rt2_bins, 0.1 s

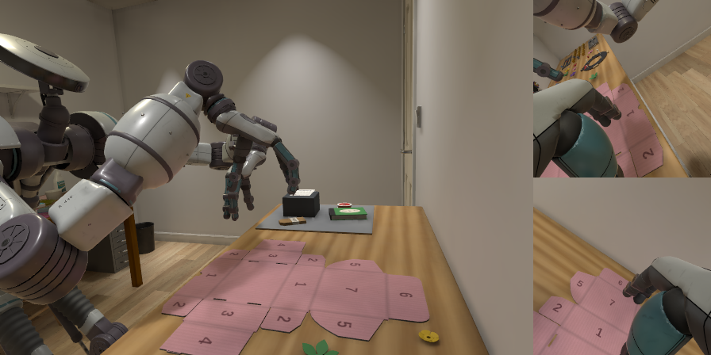R 785 -44 220, 0 0 -100, 100 0 0, 119, tips 21 -14 152, 30 130 154, 6 130 155. L 659 116 120, 0 -10 -99, 2 99 -10, 119, tips 21 14 152, 30 -130 154, 6 -130 154. Base. Camera 1033 -727 351, -32 93 -16, 95 32 -6

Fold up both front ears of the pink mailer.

0 127 126 126 126 129 132 0 128 128 128 128 128 128 128 128 128 128 128 128 128 128 128 0 128 128 128 128 128 128 128 128 128 128 128 128
